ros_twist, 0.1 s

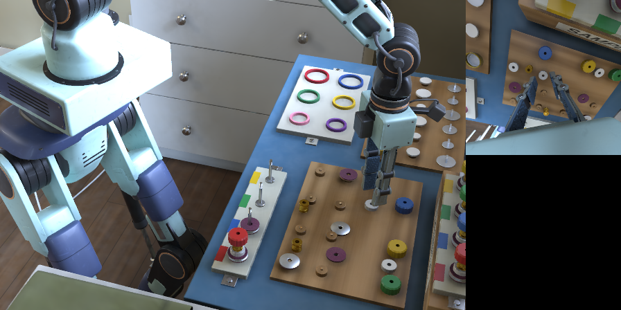R 561 194 58, 1 0 -100, 80 -60 0, 34. Base. Camera 949 -699 873, -49 61 -62, 78 63 0

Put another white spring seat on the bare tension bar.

twist: {linear: {x: 0.000, y: 0.001, z: -0.041}, angular: {x: 0.00, y: 0.00, z: 0.00}}
gripper: {position: 0.034}
cmd_vel: {linear: {x: 0.000, y: 0.000}, angular: {z: 0.00}}
